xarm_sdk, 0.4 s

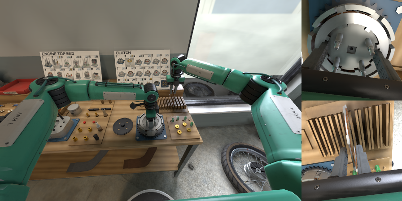R 706 -202 127, 0 0 -100, -2 -100 0, 17. L 522 -31 56, 0 0 -100, 100 -1 0, 84. Base. Camera 141 -7 545, 75 -5 -65, -7 -100 0
right.set_servo_cartesian([706.4, -202.2, 127.5, -180.0, 0.0, -1.1])
right.set_gripper_position(130)
left.set_servo_cartesian([522.3, -31.2, 56.0, 179.9, 0.2, 89.2])
left.set_gripper_position(652)
base.move(0.0, 0.0, 0.0)

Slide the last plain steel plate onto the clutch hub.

right.set_servo_cartesian([707.1, -201.4, 128.6, -179.9, 0.0, -1.1])
right.set_gripper_position(0)
left.set_servo_cartesian([522.2, -31.9, 56.2, 179.4, 0.2, 89.2])
left.set_gripper_position(575)
base.move(0.0, 0.1, 0.0)
